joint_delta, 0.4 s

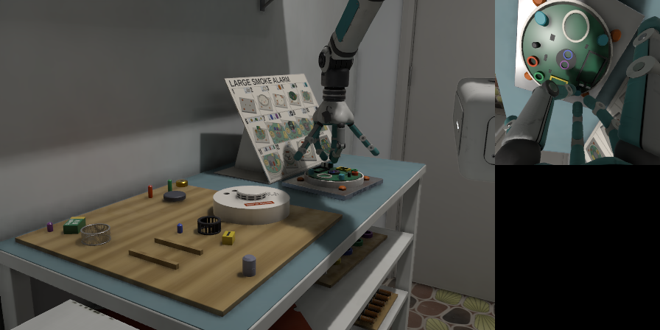R joints 54 58 73 0 49 -3, 441 -529 63, 0 0 -100, 63 -78 0, 20, tips 0 -18 147, 112 -36 130, 11 15 147, -11 15 147, -111 -36 131. Torso joints 753. Base. Camera 187 655 326, 38 -90 -23, -92 -39 0

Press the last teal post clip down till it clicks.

R500499500500501500484t500509500i501499499m495492500r505492500l498500498
